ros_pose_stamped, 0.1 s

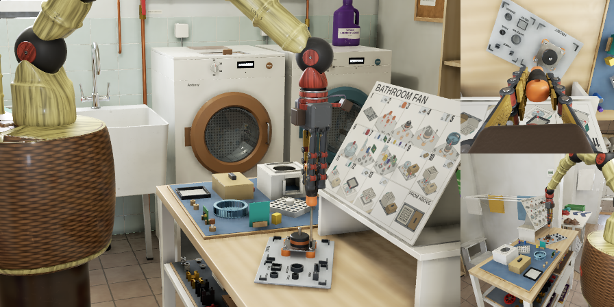R 412 -599 198, 0 -1 -100, 32 95 -1, 31. Base. Camera -640 -1631 616, 60 76 -24, 78 -62 0
pose: {position: {x: 0.4116, y: -0.5991, z: 0.1984}, orientation: {x: 0.163, y: 0.987, z: -0.004, w: 0.001}}
gripper: {position: 0.0306}
base: {forward: 0.0000, left: 0.0000, turn_left: 0.000}

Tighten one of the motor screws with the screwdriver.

pose: {position: {x: 0.4103, y: -0.5995, z: 0.2004}, orientation: {x: -0.062, y: 0.998, z: -0.003, w: 0.001}}
gripper: {position: 0.0213}
